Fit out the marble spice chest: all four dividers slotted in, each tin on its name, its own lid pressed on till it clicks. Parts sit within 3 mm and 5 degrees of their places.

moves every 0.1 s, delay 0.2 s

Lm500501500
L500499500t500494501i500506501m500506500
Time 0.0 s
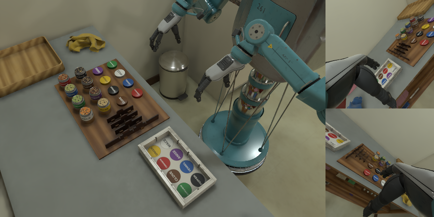C552 R505656461500600500410500456096t515488623i521606624m504606625e557652521 L542643383500600500590500544096t515512623i521394624m504394625e611611339

L500498500t500489501i500511501m500512500
Lt500488501i500512501m500512500
Lt500487500i500512500m500512500
Lt500488500i500511500m500512500
Lt500488500i500511500m500512500
Lt500488500i500511500m500512500
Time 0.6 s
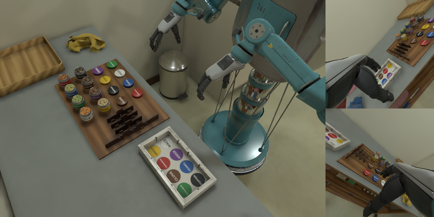C552 R505656461500600500410500456096t515488623i521606624m504606625e557652521 L542643383500600500590500544071t515496624i521411626m504410625e611611339

Lt500489500i500511500m500512500 B502499499
Lt500490500i500512500m500512500 B508494495
Lt500491500i500513500m500512500 B516488489
Lt500491500i500506500m500505500 B524482484
Lt500491500i500506500m500505500 B531476479
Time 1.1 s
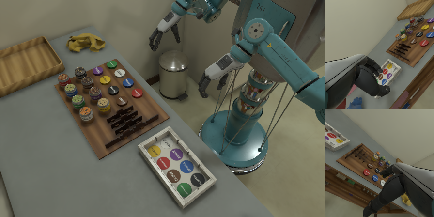C552 R503656463500600500410500457096t515488623i521606624m504606625e554652523 L539643384500600500590500543036t515480625i521429626m504429625e605611340

Lt500496500m500504500 B538471475
Lt500500499i500502500m500501500 B543468471
Lt500495499i500505499m500502499 B547465468
Lt500498500i500501500m500501500 B549462466
Lt500498500i500502499m500502500 B551460465
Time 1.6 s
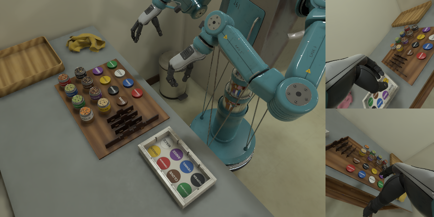C552 R478656480500600500406500466096t515488623i521606624m504606625e534652536 L507643398500600500594500534021t515472624i521436626m504436625e565611349

Li500498500m500501500 B551460465
B550462466
Lt500501500 B548464468
Lm500499500 B544466470
B539470473
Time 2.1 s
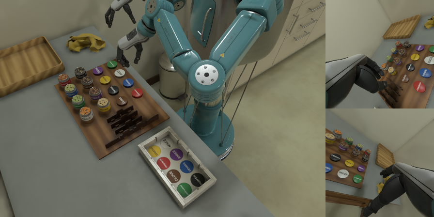C552 R447656508500600500402500479096t515488623i521606624m504606625e510652556 L464643423500600500598500521017t515469624i521437625m504437625e516611366

B533475477
B527480482
B519486487
B511492493
hold
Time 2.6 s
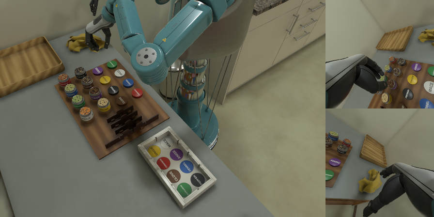C552 R428656529500600500401500488096t515488623i521606624m504606625e497652569 L438643443500600500599500513018t515470624i521437625m504436625e487611380

hold
hold
hold
hold
hold
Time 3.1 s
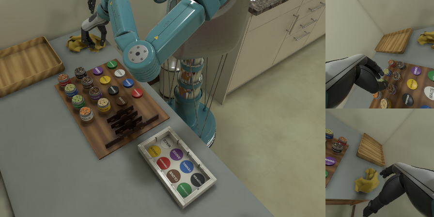C552 R427656530500600500401500488096t515488623i521606624m504606625e496652570 L436643445500600500599500512018t515470624i521437625m504436625e486611380

L501500499500501499500
L500502498500502498500e502504500
L500504497499504497500e504508500
L502506495499506495500e507511500
L502507492499509493500e509513500
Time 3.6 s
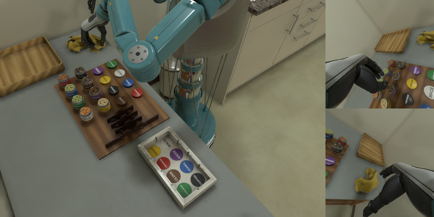C552 R427656531500600500401500488096t515488623i521606624m504606625e496652570 L436643444502600500600498510018t515470624i521437625m504436625e487612380

L502509489499511492500e512515499
L503511487500512491500e514518499
L504513483501514491500e517519499
L505514480501516491500e520520499
L507515476502517492500e523520499
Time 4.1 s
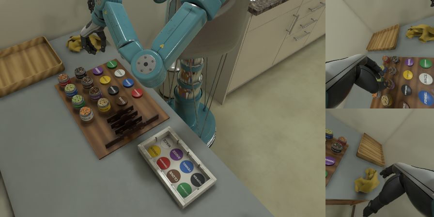C552 R427656531500600500401500488096t515488623i521606624m504606625e496652570 L438648439516599497598484490018t515470624i521437625m504436625e494621380

L508517472504518494500e526521499
L510519468505518495500e529520498
L512519465505518497500e530518499
L514519462506518499500e531516499
L516520460506517501500e533514499
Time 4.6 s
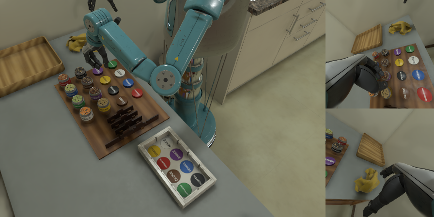C552 R427656531500600500401500488096t515488623i521606624m504606625e496652570 L443657424527596497587474458018t515470624i521437625m504436625e508632379

L518520458506516504500e533511499
L519519458505514506500e533508499
L520517458504512507500e531506499
L521515460502511507500e529504499
L522513462501510508500e527502498
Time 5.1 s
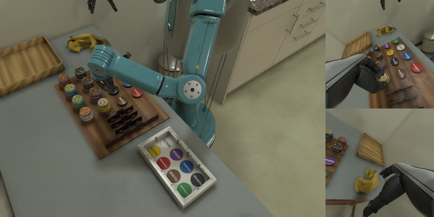C552 R427656531500600500401500488096t515488623i521606624m504606625e496651570 L452668402520598501572486432018t515470624i521437625m504436625e527637378

L521510465501508508500e525500498
L519508469500507508500e521499499
L516506474499505507500e518498499
L513504479499504505500e514498499
L510503485498503504500
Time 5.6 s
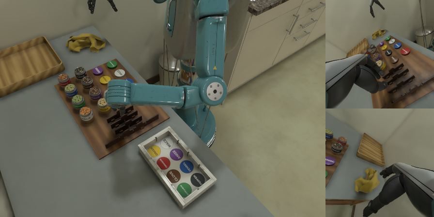C552 R427656531500600500401500488096t515488623i521606624m504606625e496652570 L463674381504600501561499421018t515470624i521437625m504436625e540638378

L505501491
L502500496
L500500499500500500500
hold
hold
